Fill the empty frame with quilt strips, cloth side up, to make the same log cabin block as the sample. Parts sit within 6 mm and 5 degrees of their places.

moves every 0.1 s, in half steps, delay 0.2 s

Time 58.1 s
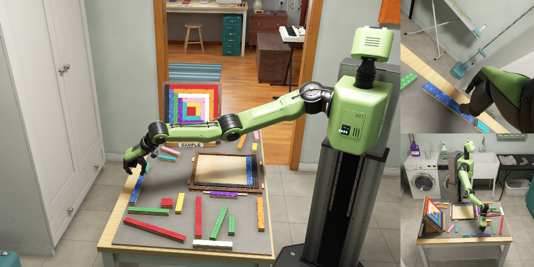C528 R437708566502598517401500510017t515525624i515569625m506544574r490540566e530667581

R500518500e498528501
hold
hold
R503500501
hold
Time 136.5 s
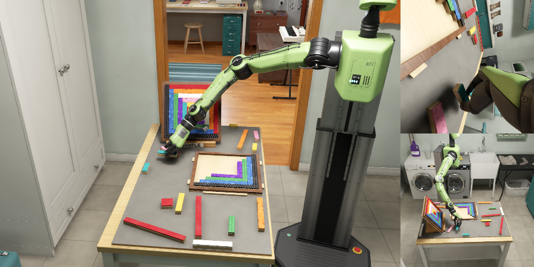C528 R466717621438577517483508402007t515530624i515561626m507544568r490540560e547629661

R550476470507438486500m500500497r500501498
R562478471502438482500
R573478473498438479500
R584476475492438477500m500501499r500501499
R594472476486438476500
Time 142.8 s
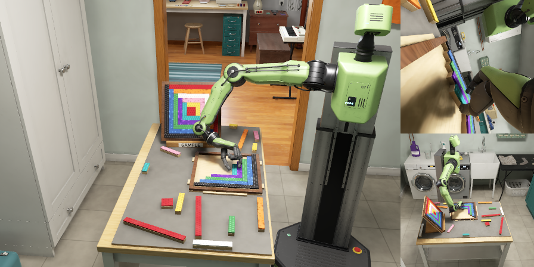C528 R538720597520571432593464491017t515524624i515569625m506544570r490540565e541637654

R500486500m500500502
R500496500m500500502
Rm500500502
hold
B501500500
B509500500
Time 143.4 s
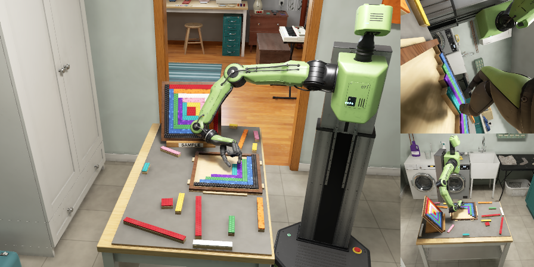C528 R538716597525568431591458492017t515524624i515569625m506543574r490540566e541638654

B523500500
B538500500
B549500501
B556500501
B557500500
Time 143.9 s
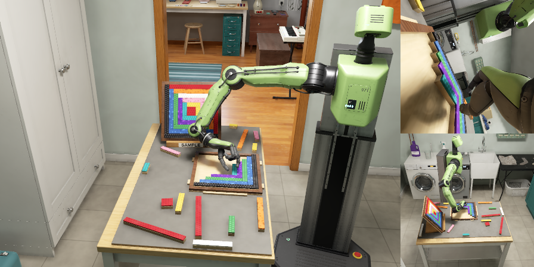C528 R534716586525568431591458492017t515524624i515569625m506543574r490540566e538638646

B553500500
B545500500
B534500500
B519500500
hold
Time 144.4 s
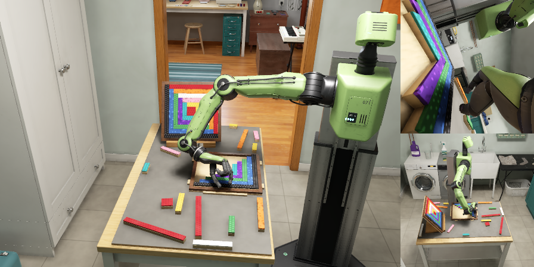C528 R525716558525568432591458492017t515524624i515569625m506543574r490540566e529638618

hold
hold
hold
hold
hold
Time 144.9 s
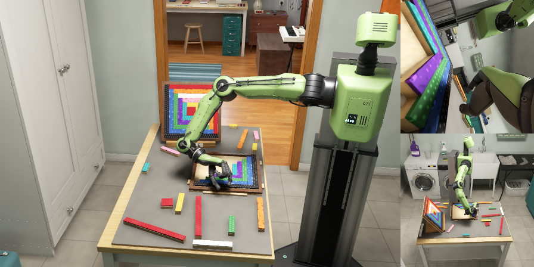C528 R524716557525568431591458492017t515524624i515569625m506543574r490540566e527638613

hold
R482492505514504496500
R461486509531512489500
R443482511545520485500
R432478516553528482500
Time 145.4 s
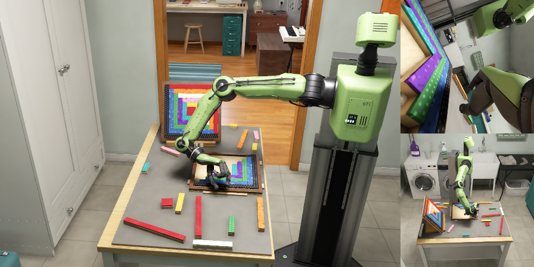C528 R522716557525571434590457489017t515524624i515569625m506543574r490540566e527638613

R429480520554534484500
R432486524552540485500
R433490522549546487500
R436494523547550488500
R438498526543552489500
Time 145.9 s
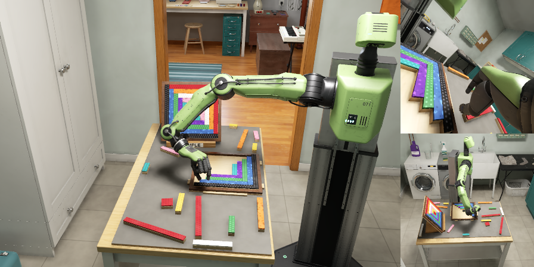C528 R503711564524592469570461440017t515524624i515569625m506543574r490540566e525634608

R439500528538554489500
R441502530534558490500
R441504530531560492500
R441504530528560491500
R442502531525562491500
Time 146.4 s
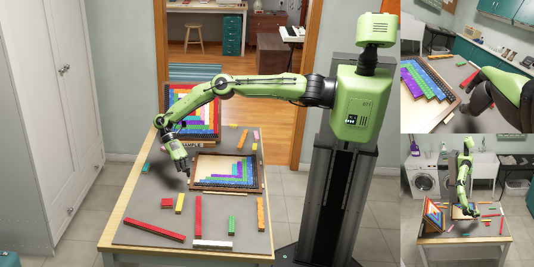C528 R486711573526596492525485404017t515524624i515569625m506543574r490540566e525633607

R443502533521564491500
R444504535516566492500
R445504536514566493500
R445504536512566492500
R446504538508566494500
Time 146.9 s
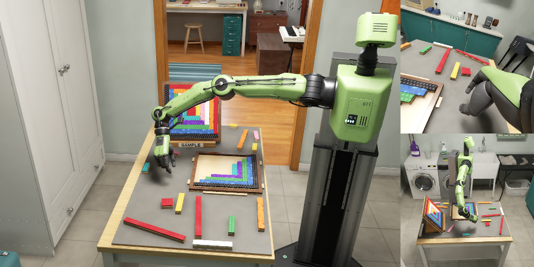C528 R470712582531595494465505407017t515524624i515569625m506543574r490540566e525635609

R447506540504566495500
R450508540499568496500
R450508540498568497500
R451508542496566498500
R454510543492566498500
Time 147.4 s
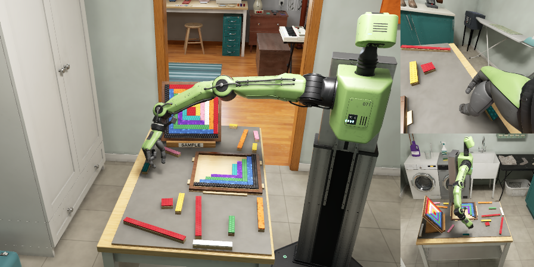C528 R456713592529593478417513446017t515524624i515569625m506543574r490540566e527637612

R458510542490564499500
R463510539488560501500
R471506529489546502500
R482504519492528503500
R491502508497514502500
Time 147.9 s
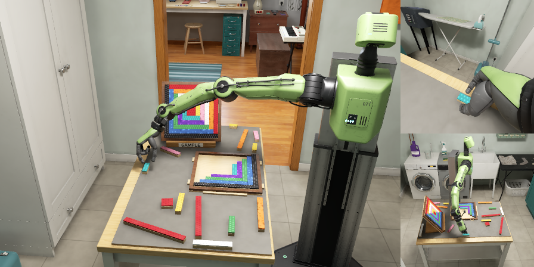C528 R444716603511590458401512501017t515524624i515569625m506543574r490540566e528640616

hold
hold
R502500499
R502502499
R502516499502500506500
R503530498502500511500
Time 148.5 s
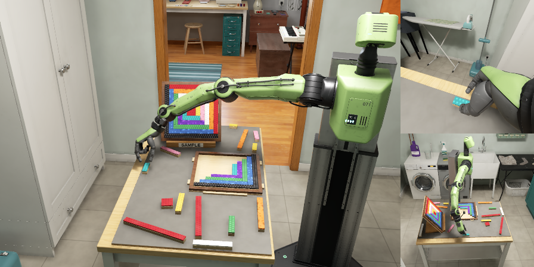C528 R442716604506589455401511510017t515524624i515569625m506543574r490540566e529640617

R503532498503500512500
R503528501505500511500
R502522499504500509500
R502516499502500506500
R500508500
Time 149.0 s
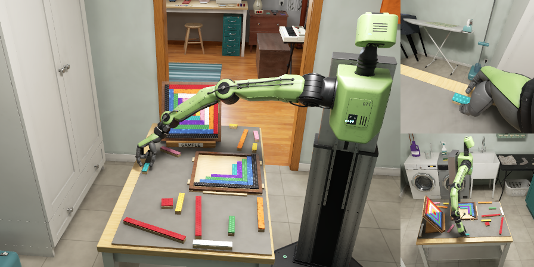C528 R442723604498590457401503510017t515524624i515569625m506543574r490540566e531644619

R501502502501500502500
hold
hold
R502500499t500504500i500496500
Rt500505500
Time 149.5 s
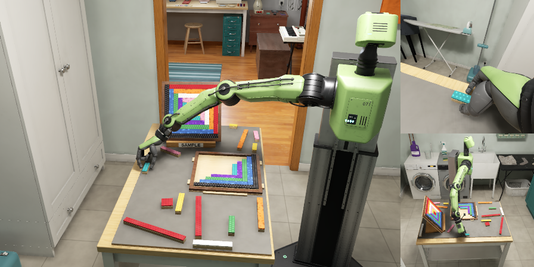C528 R442725604495591458401499510017t515524624i515569625m506543574r490540566e531645620

Rt500505500i500495500
Rt500505500i500495500
Rt500504500i500495500
Rt500500499i500499500
Rt500506498i501493498m500500499r500500499
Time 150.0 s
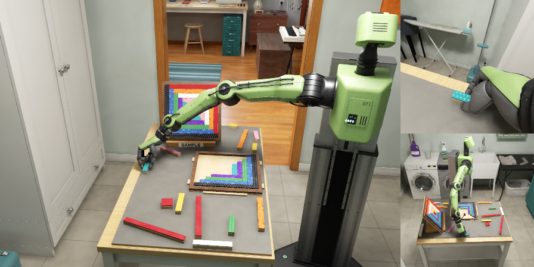C528 R442725604495591458401499510009t515530625i515565625m506543574r490540566e531645620

Rt501513496i502487496m500500497r500500497
Rt502517495i503484494
Rm500500497r500500497
Rt502517495i503484495m500500497r500500497
Ri502485495m500500497
